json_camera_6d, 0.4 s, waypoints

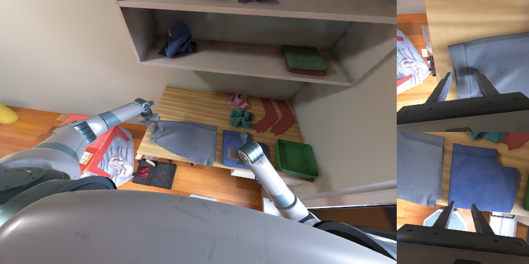R 210 152 753, 5 29 95, 98 15 -9, 50. L -313 -18 985, 6 53 85, 100 3 -9, 66. Base. Head 10 58. Camera 1642, 0 -53 -85
{"right": {"position": [0.210, 0.152, 0.753], "rotation": [0.167, -0.945, 0.283, 0.985, 0.146, -0.092], "gripper": 0.050}, "left": {"position": [-0.313, -0.018, 0.985], "rotation": [0.071, -0.848, 0.525, 0.996, 0.028, -0.089], "gripper": 0.066}, "base": [0.000, 0.000, 0.000], "head": [0.174, 1.013]}

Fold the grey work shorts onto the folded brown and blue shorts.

{"right": {"position": [0.210, 0.152, 0.753], "rotation": [0.167, -0.944, 0.283, 0.985, 0.146, -0.092], "gripper": 0.050}, "left": {"position": [-0.310, -0.015, 0.987], "rotation": [0.070, -0.847, 0.527, 0.996, 0.027, -0.090], "gripper": 0.061}, "base": [0.000, 0.000, 0.000], "head": [0.174, 1.013]}
